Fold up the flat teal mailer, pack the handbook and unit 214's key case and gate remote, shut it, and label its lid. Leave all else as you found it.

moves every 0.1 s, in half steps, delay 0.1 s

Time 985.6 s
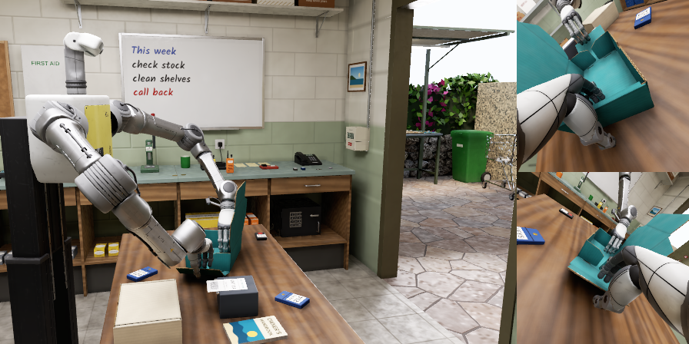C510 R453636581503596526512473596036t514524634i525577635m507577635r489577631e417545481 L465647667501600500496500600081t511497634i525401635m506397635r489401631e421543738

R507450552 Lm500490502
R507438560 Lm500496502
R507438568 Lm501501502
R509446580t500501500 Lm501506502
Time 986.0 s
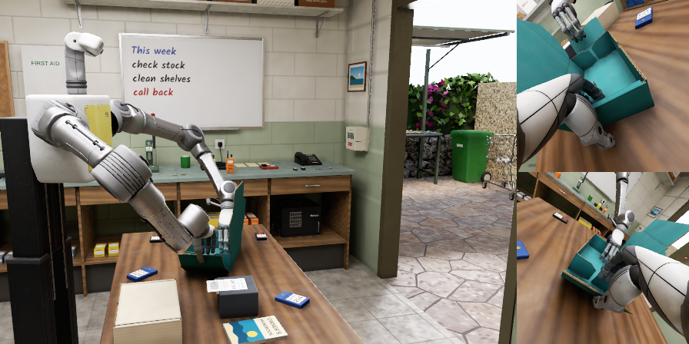C510 R455627592503597526512474596037t514524634i525577635m507577635r489577631e424540486 L466647666501600500496500600087t511497634i525401635m505386635r489401631e421543738

R511456588 Lm501509503
R513466596t500502501 Lm502512502
R511476596 Li500501500m502515502
R509486570 Lm502517502
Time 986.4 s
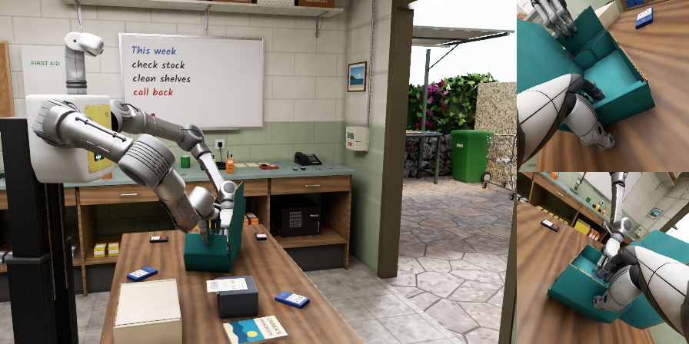C510 R457618611503597526512474596037t514524634i525577635m507577635r489577631e435535498 L466647666501600500496501600086t511497634i525402635m505387635r489401631e421543738

R504492532 Lm502520502
R496488472t500502499 Li500499500m502522501
R487482422t500502499 Lm502524501
R483478396502500500500t500502499 Lm501525500
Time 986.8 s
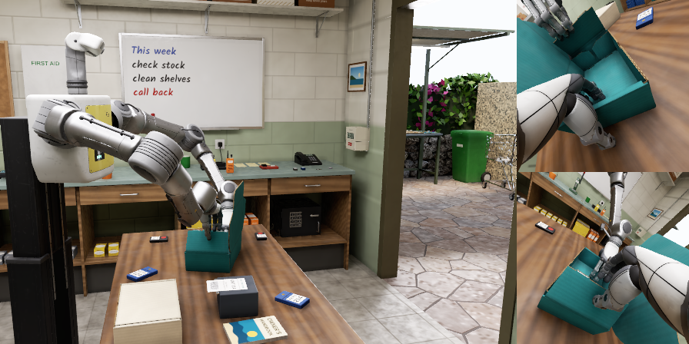C510 R457616613503597525512474596036t514525635i525577635m507577635r489577631e439533503 L466647666501600499496501600084t511497634i525403635m506391635r489401631e421543738

R483480394502500500500 Li500498500m501524500
R483488394502500500500t500501500 Lm500520500
R481498396t500499500
R479510398 Lm499511500
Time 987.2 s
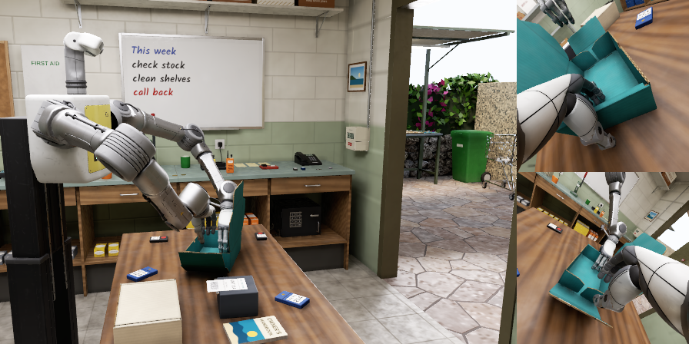C510 R454612591504596527512473595035t515526634i525577635m507577635r489577631e427528486 L465647666501600500496500600076t511497634i525402635m508408635r489401631e421543738

R477518406 Lm499507501
R485514440 Lm499504501
R494506476500500502500 Lm499501501
Lm499498502
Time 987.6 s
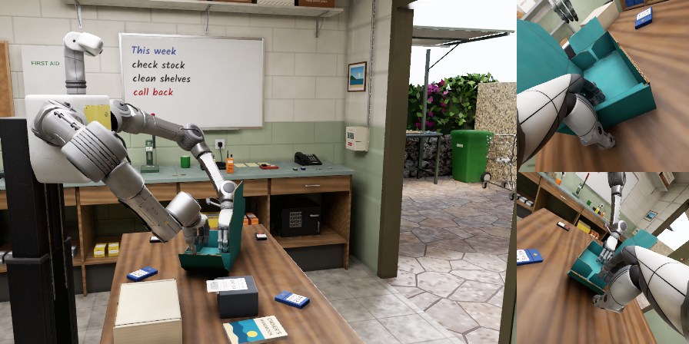C510 R451615575504596527512472595036t514525634i525577635m507577635r489577631e414526474 L465647666500600501496499600074t511497634i525401635m507412635r489401631e421543737

R500500506500500500500 Lm499496502
R500500504 Lm499494502
Lm499493502
R500504500 Lm499491502
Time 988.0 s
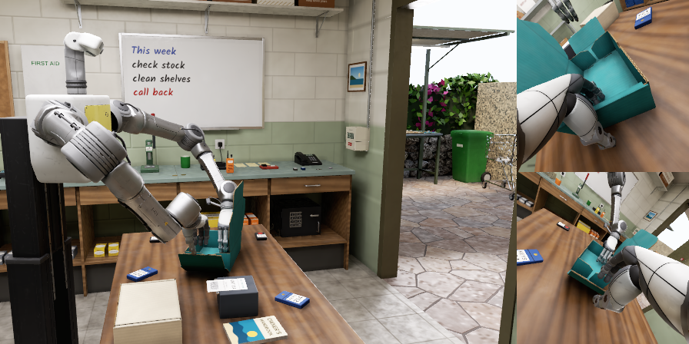C510 R451615575503596528512472595036t514525634i525577635m507577635r489577631e414526474 L465647666500600501496499600076t511497634i525400635m507410634r489401631e421543738

R500536498504500500500 Li501502501m499490503
R500570494510500500500 Lm499488503
R500590488512500498500 Li501504501m499487503
R500584492512500498500 Lm499486502
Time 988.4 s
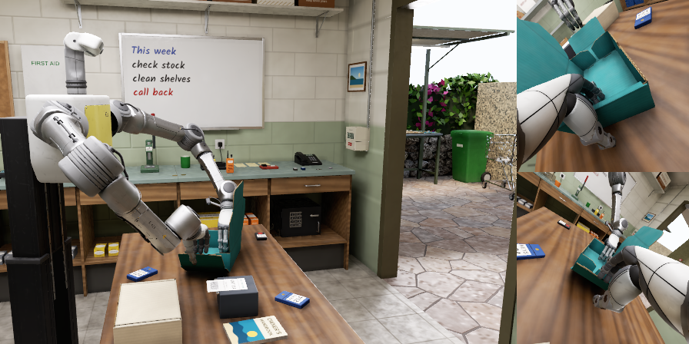C510 R451625574503595532512468594036t514525634i525577635m507577635r489577631e412534474 L465647666500600501496499600077t511497634i525399636m507409635r489401631e421542738

R502552516510500498500 Lm499484502
R504520544506500498500m500502501 Li501505501m499483502
R507500560504500498500 Li501505500m499483501
R507496562504500500500m500504502 Li500505500m499483501
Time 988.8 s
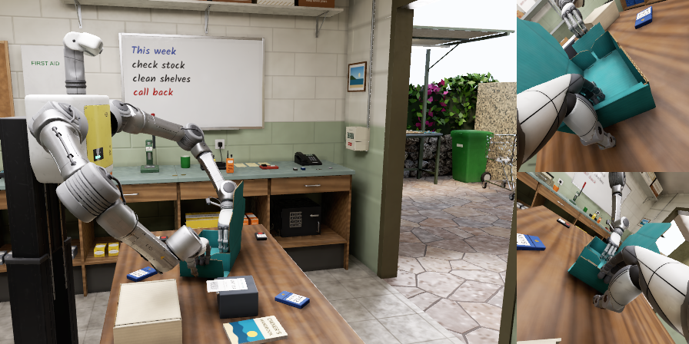C510 R451634579504592538511462592035t514525634i525577635m507575634r489577631e409548477 L465647666501600501496499600078t511497634i525399636m506405635r489401631e421542738

R507494560506500500500 Li500506500m499483501
R507496558506500498500
R507496558506500498500 Li500506500
R507494556506500498500 Lm500490502
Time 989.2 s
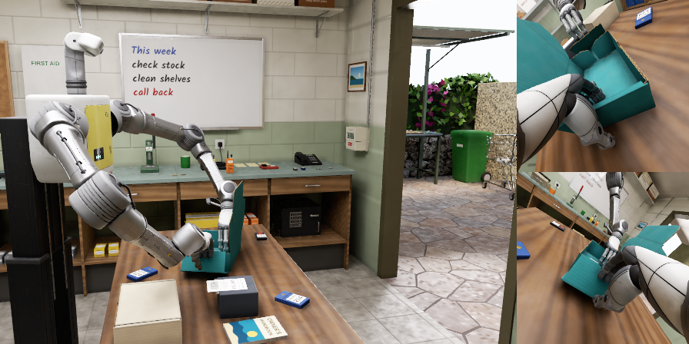C510 R453633591505591542511458590036t514525634i525576635m507578636r489577631e412554482 L465647666501600500496500600082t511497634i525401635m506397635r489401631e421543738

R506484546510500498500 Li499505500m500493502
R504476536514500498500 Lm500495502
R504482534516500498500 Li499502501m500496503
R504496536512500500500 Lm500498503
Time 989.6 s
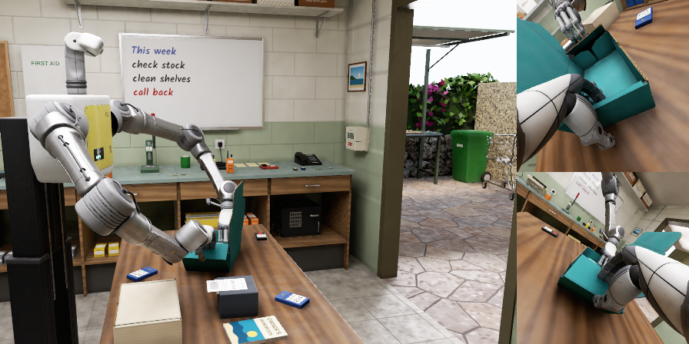C510 R454629601506587549510450586036t514525634i525577635m507577636r489577631e413559486 L465647666501600500496500600081t511497634i525404635m506395635r489401631e421543738

R504504538510500500500m499500500 Li500500501m501499503
R506504538508502498500 Lm501500502
R510510538502504498500 Li500498500m501501502
R516516538494506500500 Lm501502502
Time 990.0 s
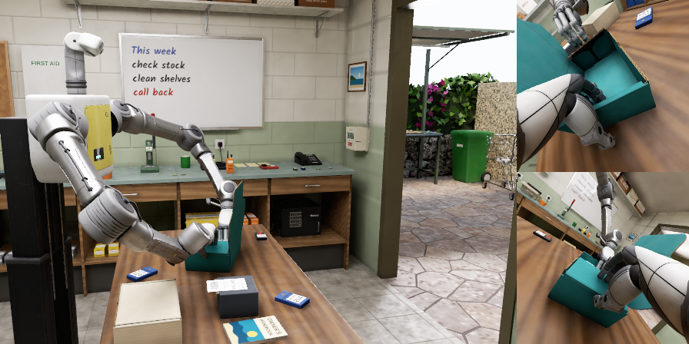C510 R455629609507583555510445583036t514525634i525577635m506577636r489577631e413566491 L465647666501600500496500600080t511497634i525405636m506396636r489401631e421543738

R512514532480506504500m500499500 Li499497499m501503501
R506510520468504506500m501499499 Li499496499m501504502
R502508514462500506500 Lm501505502
R502508514462500506500m501499500 Lm501505502
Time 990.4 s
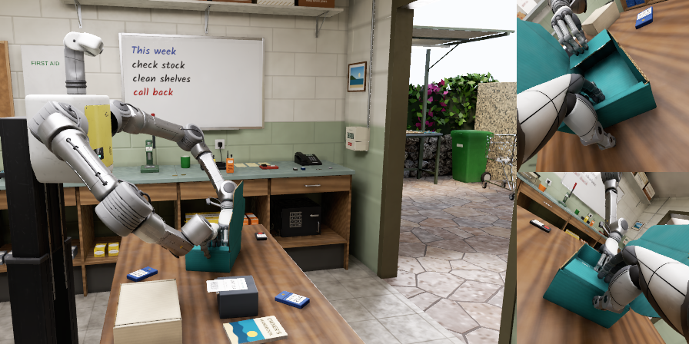C510 R457632614506591541515459590037t514523634i525577635m506577635r489577631e421563497 L466647666501600500496500600081t511497634i524402635m506397635r489401631e421543738

R502508512464500506500i500499500m500501501r500499500 Li501500500m501505502
R500510510466500506500t501509499i500496499m500499500r500495500 Lm501506502
R500512508466500504500t501509499
R500514508468500504500t501509499 Lm501507502
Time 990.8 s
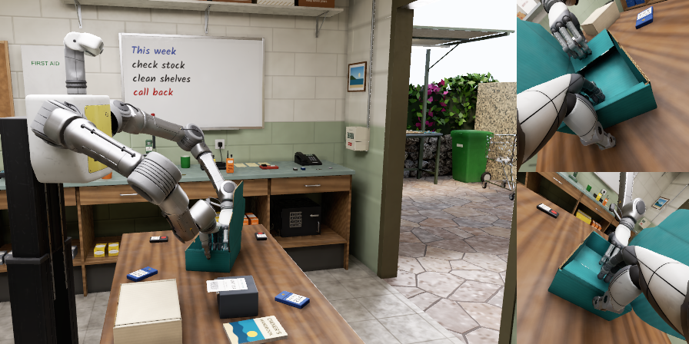C510 R457634615502598517516483597037t514523634i525574635m507577635r489574631e437546507 L466647666501600500496500600081t511497634i525401635m506398635r489401631e421543738

R500520508470498506500t501509499i500498500e555432583 Lm501508502
R500526504476498506500t501510498m500499500e543446578
R498522498486500502500t501511498i500498500 Lm501509502
R498514490496500500500t501510498i500499500
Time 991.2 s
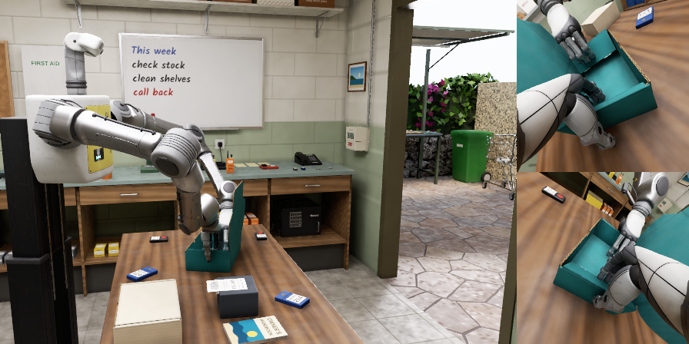C510 R458638615499600499515502599033t514525634i525572635m507576635r489572631e447533522 L466647666501600500496500600081t511497634i525401635m507398635r489401631e421543738

Rt500506499i500501500 Lm500510501
R498504496502500500500t499501500i500502500m500501500 Lm500511501
R498502500t499498500 Lm500512501
Rt499499501m500500501
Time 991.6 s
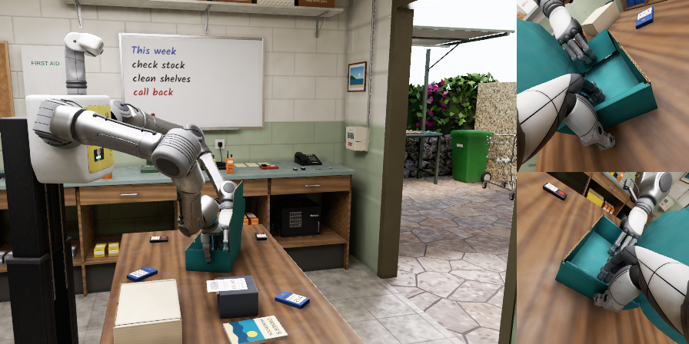C510 R457639613500600498516502599031t515528633i525573635m507576635r489572631e448533523 L466647666501600500496500600081t511497634i525401635m506398635r489401631e421543738

Ri500500501 Lm501512502
Rt500503500i500498500m500499500 Lm501513502
R500500496t500506499i500497500m500498500r500499500
R500502494502502500500t500507498i500495499m500497499 Lm501514501
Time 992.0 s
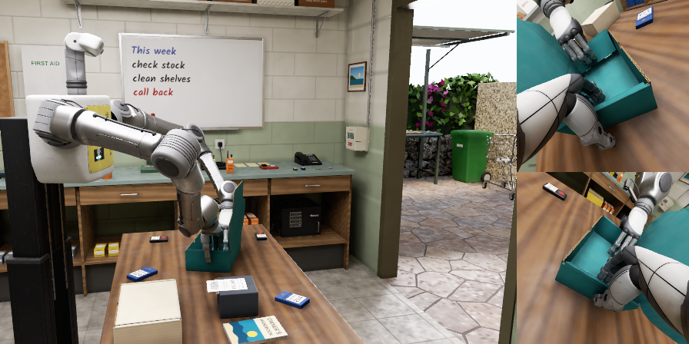C510 R457639613500600499516501599031t515527634i525574635m507576635r489572631e447533522 L466647666501600500496500600081t511497634i525401635m506398635r489401631e421543738

R500502492t500506499 Lm501515501
R502500492t500505499i499495499m500497499r500498499
R502498492t499504499i499495499r500497499 Lm500516501
R502500492502502500500t499503500m500497500
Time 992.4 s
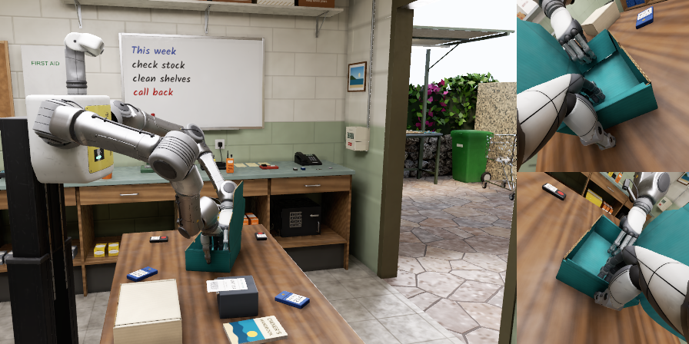C510 R458640612500600500516500599025t516532633i525572635m507574635r489572631e446534520 L466647665501600500496500600081t511497634i525401635m507399635r489401631e421543738

R502502492t499502500i499494499
R502504492t499502500 Lm500517501
R502506492t499502499
R502508492t498501500 Lm501518501
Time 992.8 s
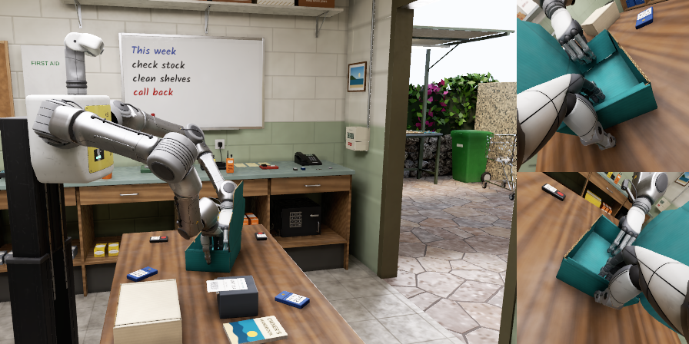C510 R458640612500600501517499599023t516534633i525572635m507574635r489572631e446535519 L466647666501600500496500600081t511497634i525401635m506399635r489401631e421543738

R502510492t498501500
R502510492t498501500 Lm501519500
R502512492t500502499r500499500
R502512490t500503499 Lm501519500
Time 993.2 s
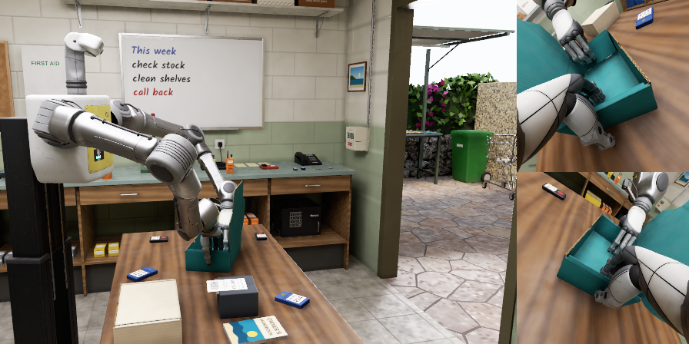C510 R458641611500600501517499599021t516535633i525571635m507573635r489572631e445536518 L466647665501600500496500600080t511497634i525401635m507401635r489401631e421543738

Rt500504499i500495499
Rt499504499i500494499m499498499
Rt499504499m499497499 Lm500511501
Rt499504498i499493498 Lm499508501
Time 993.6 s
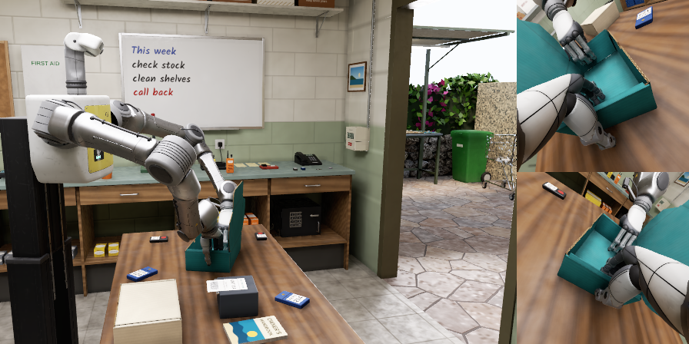C510 R458641611500600501517499599018t517538632i525570635m506572635r489572631e445537518 L465647666501600500496500600076t511497634i525401635m507409635r489401631e421543737

Rt499505498r500498500 Lm499504502
Rt499506498i499492498m500497499 Lm499502502
Rt500508498i499491498m500495499 Lm499500502
Rt500509497i499490498r500497499 Lm499499502
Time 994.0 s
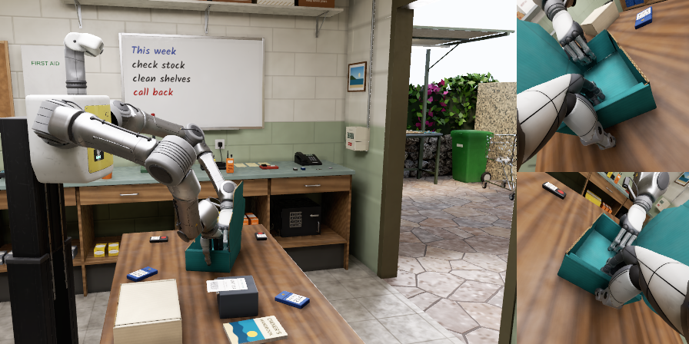C510 R458642611500600501517499599016t517539632i525570635m506572634r489572631e445537518 L465647666501600500496500600075t511497634i525401635m507410635r489401631e421543737

Rt500510497i498489497m500495499 Lm499497503
Rt500511496i498489497m500494499 Li500502501m499496503
R500504496t500513496i498488497 Lm499495503
Rt500514495 Lm499493503
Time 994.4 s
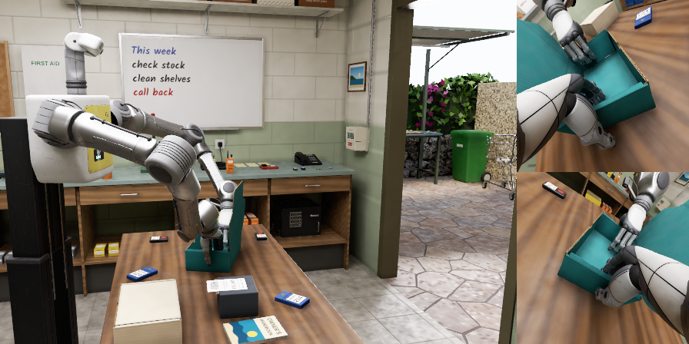C510 R458642611500600501517499599014t517539632i524568635m506570635r489571631e445537518 L465647666501600500496500600076t511497634i525400635m507409635r489401631e421543738

Rt500515495i499487496m500494498 Li500503500m499492502
Rt500517494i499486496m500493498r500497500 Lm499491502
Rt500518494 Lm499489502
R502504500t501519493i498485495m500492498r500497499 Lm499488502
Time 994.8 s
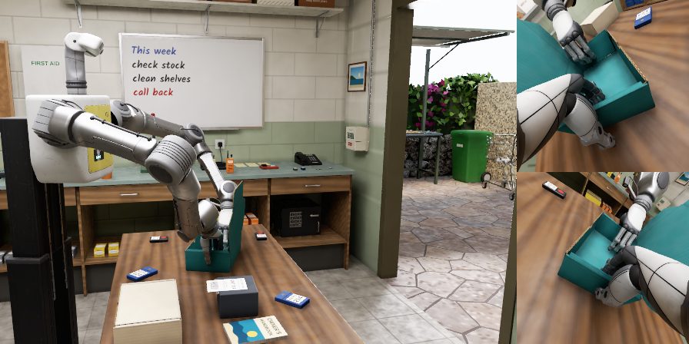C510 R458642611500600501517499599012t517540632i525567635m507569635r489570631e445537518 L465647666501600500496500600077t511497634i525400635m507408635r489401631e421543738

Rt501520492i498484494m499492497r500496499 Li500504500m499487502
R502504502t501522491m499492497 Lm499486502
Rt501523490i497484494 Li500505500m499485502
Rt501525489i497484494m500492497 Lm499484503
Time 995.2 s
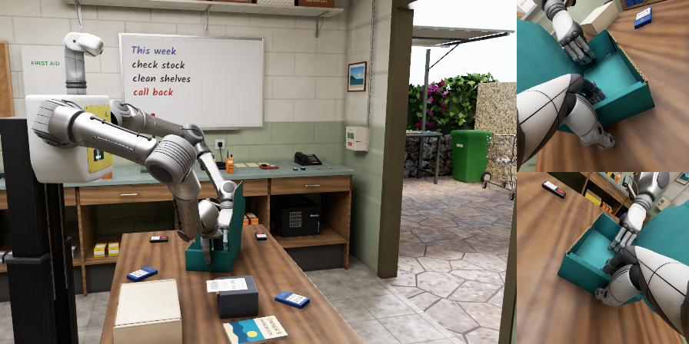C510 R458642611500600501517499599011t517539632i525566635m506568635r489568631e445537518 L465647667501600501496499600077t511497634i525401635m506407635r489401631e421543738

Rt502526489i497483494r500497499 Lm499483502
Rt502526488 Li499503501m499482502
Rt502527488m500492497r500496499 Lm499481502
Rt502528487i498482493m499491497 Lm499480502
Rt502529487 Lm499481501
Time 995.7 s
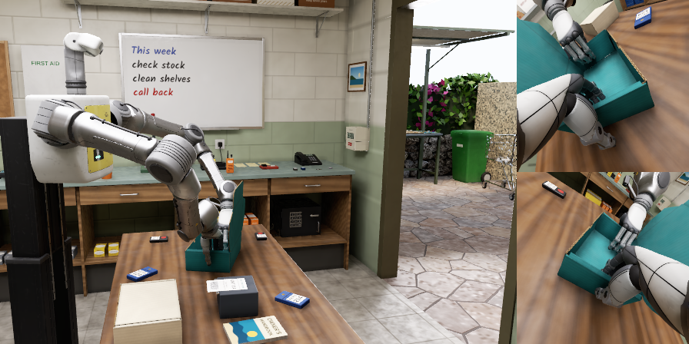C510 R458642611500600500517500599011t517540632i524566635m507567635r489568631e445537519 L465647667501600501496499600077t511497634i525403636m506405635r489401631e421542738

Rt502529487 Li500501500m499482501
Rt502529487 Lm500483501
Rt502529486m500492496
R502504500t502529486 L496496502i499500500m500488501
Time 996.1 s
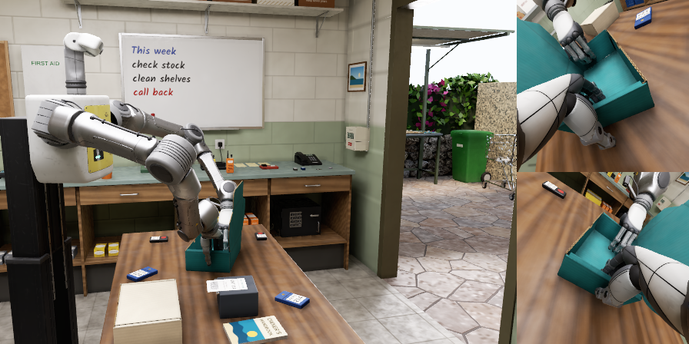C510 R458642611499600500517500599010t517540632i524565635m506567635r489568631e445537519 L465647667501600500496500600080t511497634i525403636m506397635r489401631e421543738

R500504496t502529486 L496468504m500491501
Rt501528487 L500442504502490500500i500499500m500501500
R498504496t501526488r500496499 L498428508496474496500i501498500m501512500
Rt501525488i498481492m500491496 L492430506492466496500m501513499
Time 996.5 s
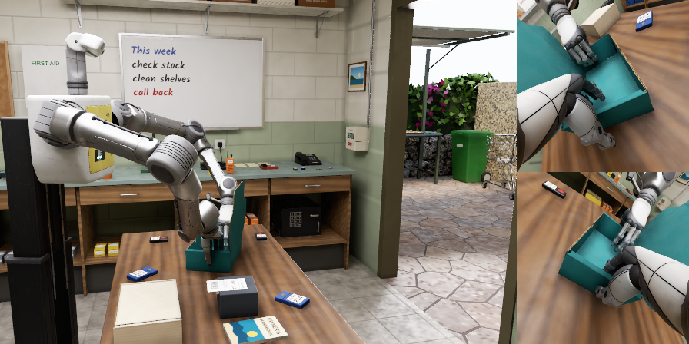C510 R458642611499600501517500599008t517542631i524565635m506567635r489567631e445537518 L465641668500600502494498600086t511497634i524403636m506387636r489401631e421537740

R498506498t500525488 L486434502490464496500m500510499
Rt500525488 L480438492488464496500
Rt500525489i497482493r500496499 L472440482488464496500m500502500
R498506498t500525489m499492497 L464450470488464496500
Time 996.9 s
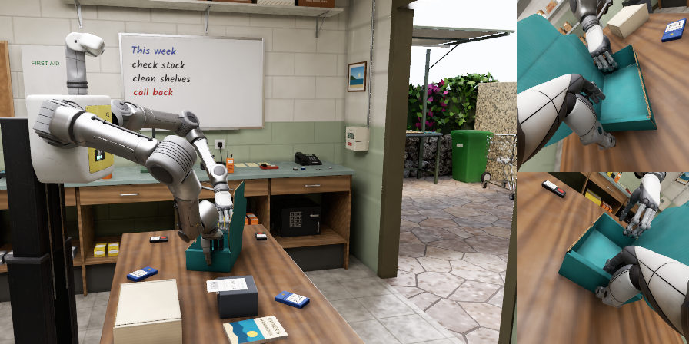C510 R458642611500600501517500599008t517542631i526565635m507566635r489567631e445537518 L463628668504600495468506595080t511497634i525401636m506401635r489401631e413527748

Rt500525489 L458462460488464494500
Rt500525489 L454478452488464494500
Rt500525488r500495499 L451486447488464496500
Rt500525488 L449492443488464496500
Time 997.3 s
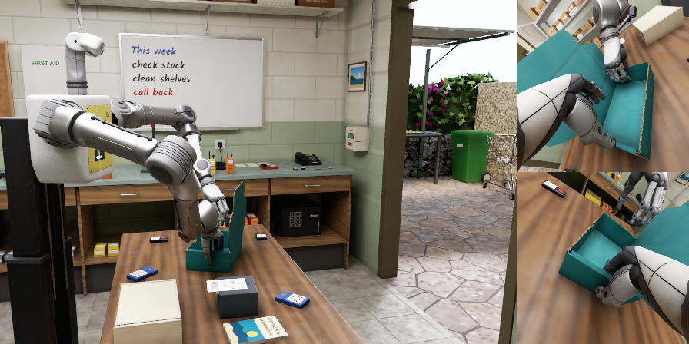C510 R458642611500600501517499599008t517542631i525565635m506567635r489567631e445537518 L455619660510599488445515582079t511497634i525401636m507401635r489401631e411521750

Rt500525488 L449494443490464494500
Rt500525489r500495498 L449494443490464494500e526554476
Rt499525489 L449492443488464494500
Rt499524489 L449494443488464494500
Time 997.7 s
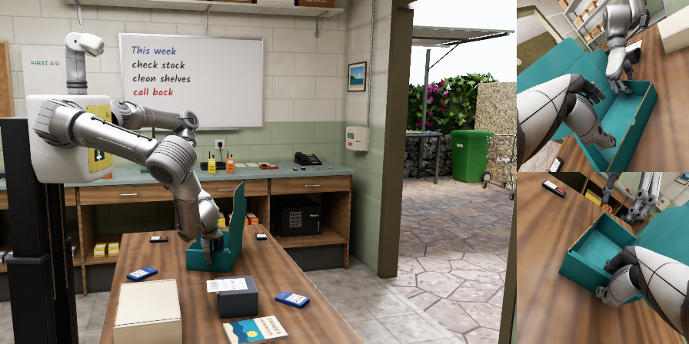C510 R458642611500600501517499599007t517542631i525565635m506566635r489567631e445537518 L446618648517597484426523563079t511497634i525401636m507401635r489401631e415529747

Rt499524489 L449494443490464494500
Rt499524489 L449494441490464494500e517614440
Rt499524489 L451494443490464494500e511618430
Rt499524489 L466496460492476496500
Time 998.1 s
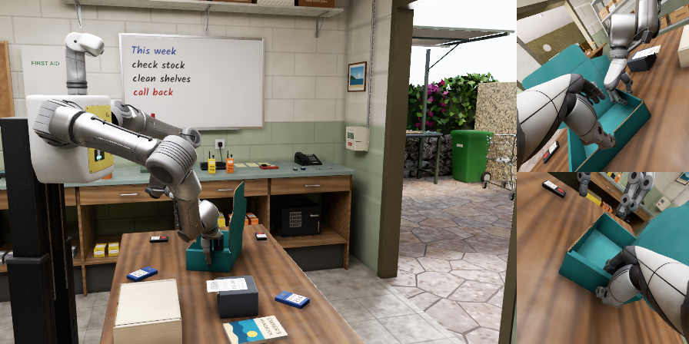C510 R458642611500600501517500599007t517542631i525565635m506566635r489566631e445537518 L436616636525595481413530540079t511497634i525401636m507401635r489401631e418549738

Rt499524489 L486498482498490498500
Rt499524489i497482492 L498500496
Rt499524489
Rt498524489
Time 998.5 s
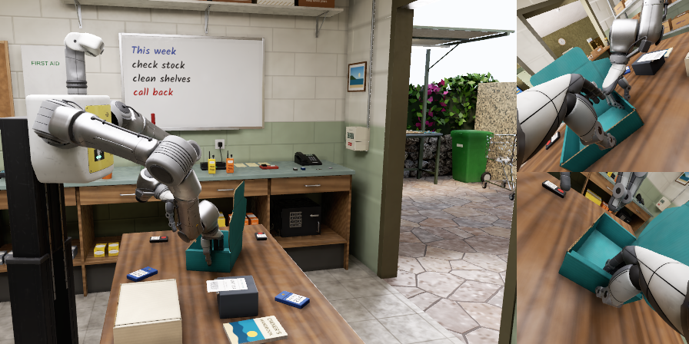C510 R458642611500600501517499599007t517542631i525565635m506566635r489566631e445537518 L432615631528594481410533529079t511497634i525401636m507401635r489401631e418560731

Rt498524489
Rt498524489
Rt498524489 L500500500
Rt498524489
Rt498524489
Rt498524489m500492496
Rt498524489
Rt497524489 Lt500498500i500498499
R498506498t497524490 Lt503480502i501486497m500492501r500497500
Rt497524490 Lt509448498i502469489m499476500r499487498
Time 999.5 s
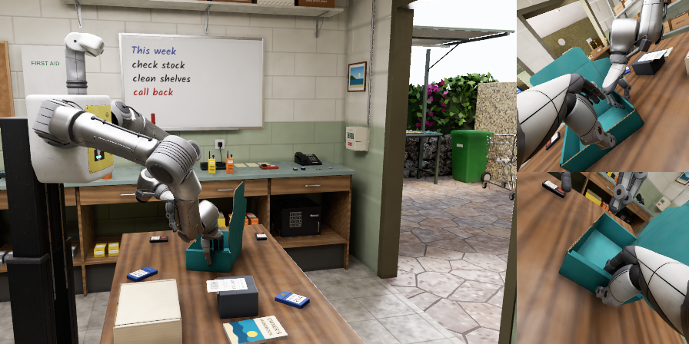C510 R458642611500600501517499599007t517542631i524564635m507566634r489566631e445537518 L432616631528594481410533529079t511496634i525400635m507401635r489401631e418560731

Rt497524490 Lt514422483i503458479m499451489r496466492
Rt497524490 Lt516420466i502465479m498446477r494457484
Rt497524490 Lt512446468i501479485m499461477r494463481
Rt497524490 Lt506475480i500490491r496477483
